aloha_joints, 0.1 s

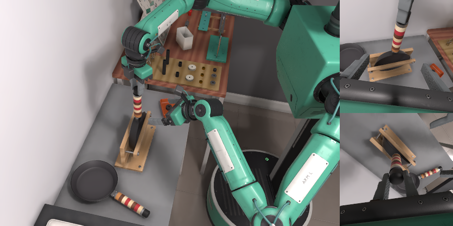R joints 100 8 -98 65 -79 88 -165, 690 16 356, 0 0 -100, -66 75 0, 28. L joints 49 41 -54 123 -142 63 -147, 601 82 312, 66 -49 -57, -60 -80 1, 110. Torso joints 668. Base. Camera 660 837 1145, -8 -66 -74, -100 5 6
[0.850, 0.717, -0.939, 2.150, -2.472, 1.093, -2.557, 1.00, 1.743, 0.134, -1.707, 1.135, -1.371, 1.534, -2.871, 0.25, 0.668, 0.000, 0.000, 0.000]

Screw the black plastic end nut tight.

[0.852, 0.717, -0.938, 2.150, -2.470, 1.095, -2.557, 1.00, 1.758, 0.130, -1.732, 1.131, -1.348, 1.523, -2.736, 0.00, 0.667, 0.000, 0.000, 0.000]
